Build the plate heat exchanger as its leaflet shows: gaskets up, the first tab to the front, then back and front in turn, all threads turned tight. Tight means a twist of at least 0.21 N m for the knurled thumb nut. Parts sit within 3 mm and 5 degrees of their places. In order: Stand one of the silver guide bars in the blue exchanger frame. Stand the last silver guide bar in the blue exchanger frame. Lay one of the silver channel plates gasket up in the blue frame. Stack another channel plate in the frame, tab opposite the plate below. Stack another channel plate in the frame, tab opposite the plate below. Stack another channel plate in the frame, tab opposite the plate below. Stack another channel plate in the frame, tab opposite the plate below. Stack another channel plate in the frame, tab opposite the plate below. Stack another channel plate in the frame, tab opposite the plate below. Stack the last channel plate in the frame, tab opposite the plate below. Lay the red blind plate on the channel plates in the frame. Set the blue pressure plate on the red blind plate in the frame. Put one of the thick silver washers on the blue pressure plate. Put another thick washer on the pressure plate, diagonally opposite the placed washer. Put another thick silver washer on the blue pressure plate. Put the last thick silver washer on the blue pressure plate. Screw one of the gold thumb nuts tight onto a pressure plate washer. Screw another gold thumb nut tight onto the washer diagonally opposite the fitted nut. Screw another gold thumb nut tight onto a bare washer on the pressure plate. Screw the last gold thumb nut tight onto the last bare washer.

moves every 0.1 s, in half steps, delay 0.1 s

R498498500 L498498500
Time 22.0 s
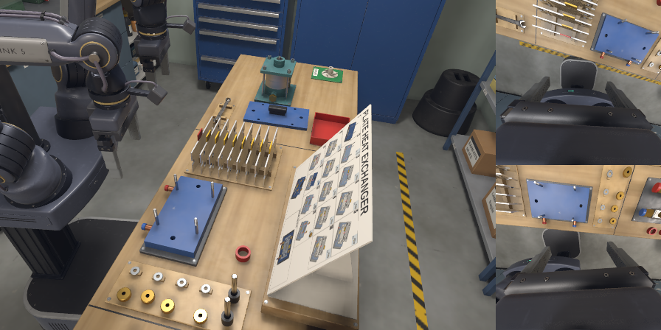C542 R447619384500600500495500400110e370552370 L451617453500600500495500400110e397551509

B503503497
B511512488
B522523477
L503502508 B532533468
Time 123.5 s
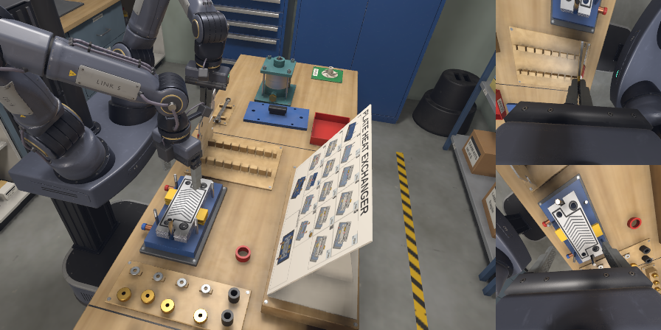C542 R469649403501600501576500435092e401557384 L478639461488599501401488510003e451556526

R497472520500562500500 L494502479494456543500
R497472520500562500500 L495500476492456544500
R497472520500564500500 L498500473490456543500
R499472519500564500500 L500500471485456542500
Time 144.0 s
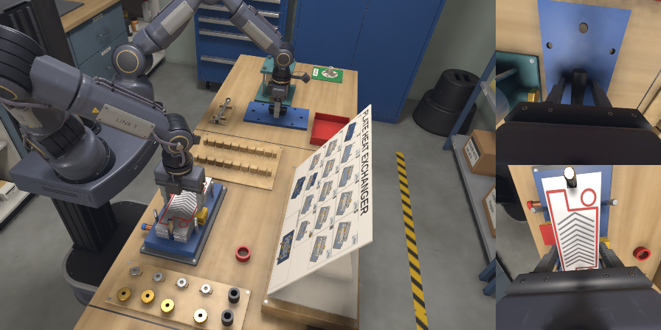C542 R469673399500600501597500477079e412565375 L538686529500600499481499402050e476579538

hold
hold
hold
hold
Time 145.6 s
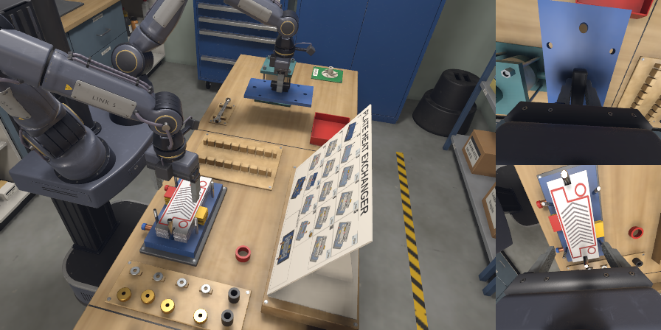C542 R466657394500600501592500460092e400558381 L538657530499600499481499402024e466569538

R476500461500538500460 L482408468499484498500
R476500461500538500460 L468436443500476500500
R476500461500538500460 L458470421500468500500
R476500461500538500460 L449492405500464500500
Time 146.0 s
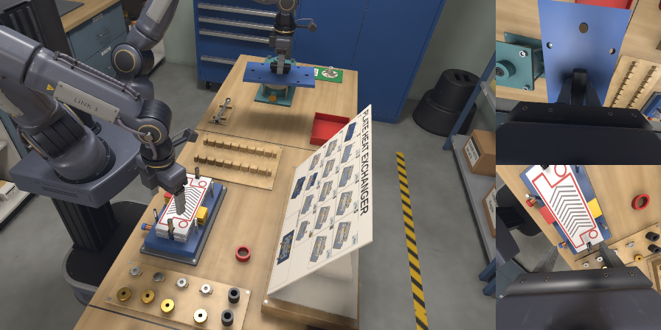C542 R462657386501600501577500436074e395557383 L535639523500600499491499400024e459563536

R476498461500538500471 L447498399500462500500
R476498461500538500500 L448500401500462500500
R477500463498538501500 L448502403500464500500
R477500463498538501500 L446504403501464502500
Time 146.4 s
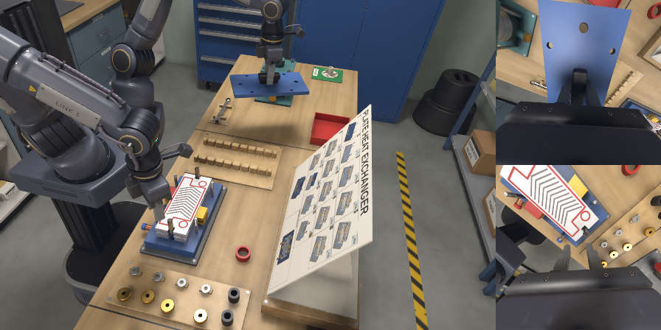C542 R456657377501600501553500415030e390555386 L523640500500600500523500403024e453558529

R477498463500538500500 L446502401498462501500
R477498463500538500500 L448502403498462501500
R477498463500538500500 L448502403500464500500
R477500463500536500500 L448502403500464500500
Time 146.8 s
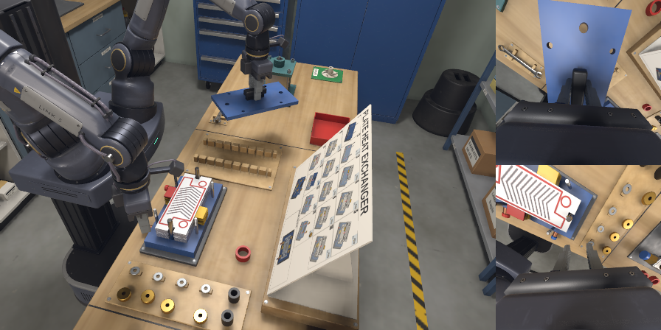C542 R452657370501600501530500405030e389555387 L513642482500600500546500411024e451556523

R477500463500538500500 L448502401498462501500
R477504465498538501500 L448500403498462501500
R480510466498538501500 L449502405500464500500
R484532475500536500500 L449502405500464500500
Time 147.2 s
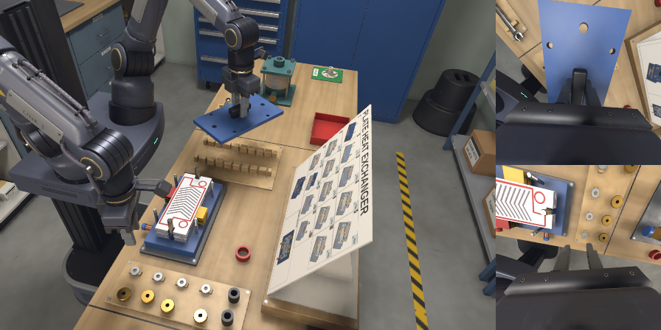C542 R447658362501600500502500400030e388554387 L501644461500600500569500428024e449556512

R490562486500534500500 L448502403500462500500
R493578496500524500500 L449502405498462501500
R498574499500512500500 L449502405498464501500
R499554502 L447500405498464501500
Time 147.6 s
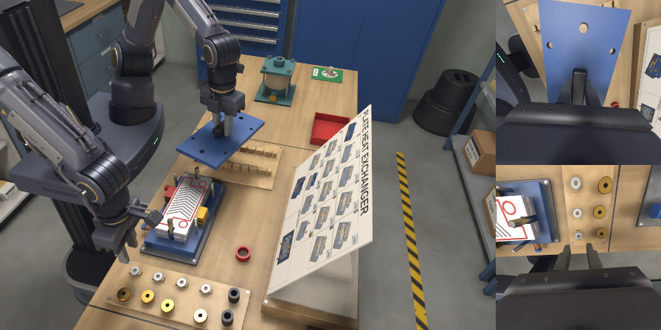C542 R445671358500600501478501403030e394558380 L489646438500600500588500453024e446558495

R499526502 L449500405500464500500
L449502405500472500500
L446502403500482500500
R499498502 L452504414
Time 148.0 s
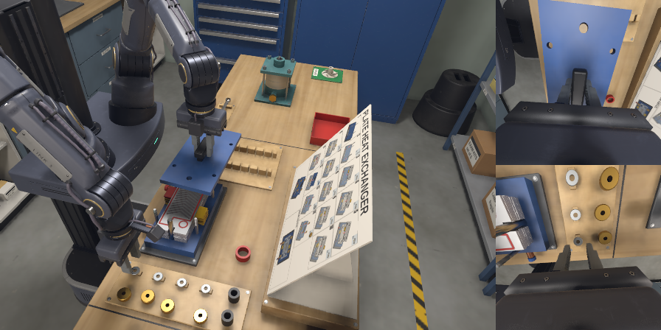C542 R445677358500600500477500403030e396560378 L479648419500600500596500473024e443561483

R499498502500502500500 L459508425
L471518446498500501500
L483526472
L494526493e509512487
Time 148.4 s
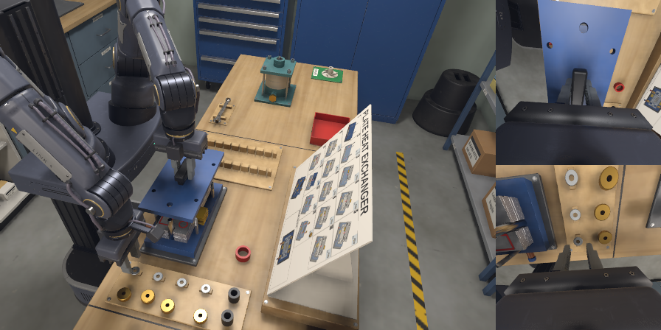C542 R445677358500600500476501403030e396560378 L470651403500600500597500476024e439568471

Re498504492 L498518501e508508493
L499508504e505504496
Le504502499
L499492502
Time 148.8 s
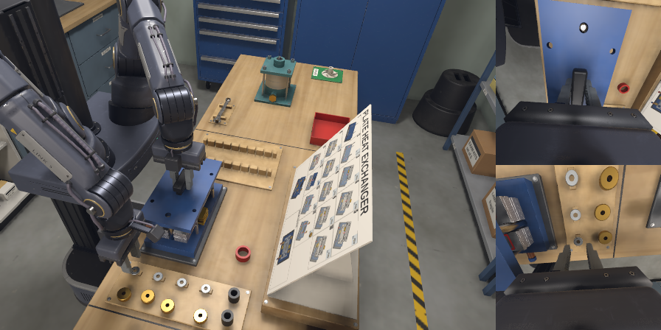C542 R445677358500600501476501403030e396560377 L469657401500600500597500477024e441570469

hold
R499498502
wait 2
R499498504 L499492504
hold
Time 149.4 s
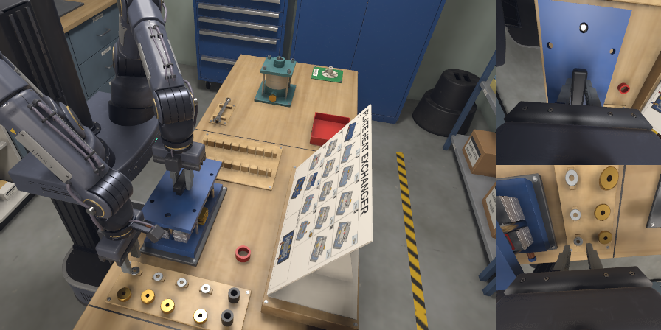C542 R445677358500600501476501403030e396560377 L470657401500600500597500477024e441570469

hold
hold
L499494502
L499496504499500498500
L497500505
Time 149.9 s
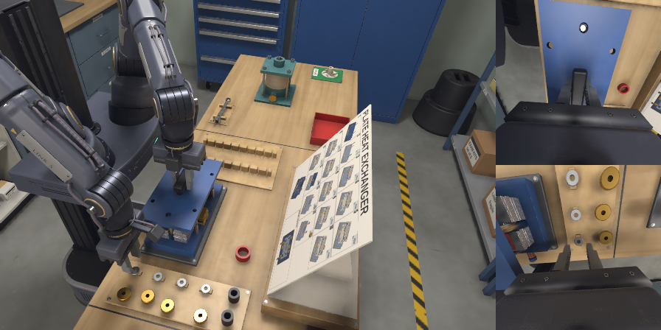C542 R445677359500600501476501403030e396560377 L470657402500600500597500477024e441570469

L497502505
L497504503
L499504502
L499502502
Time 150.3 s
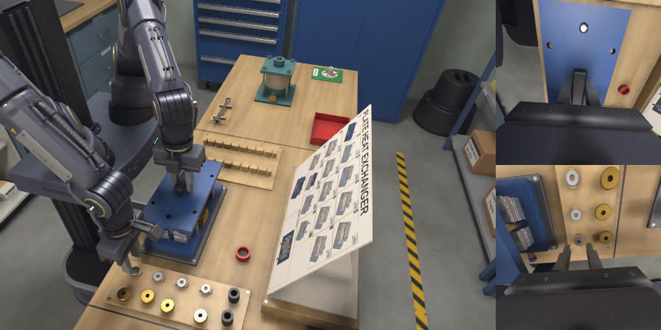C542 R445677359500600501476501403030e396560377 L470659402500600500597500477024e441570469

L499502502
L499504502
L499504502
L499504502
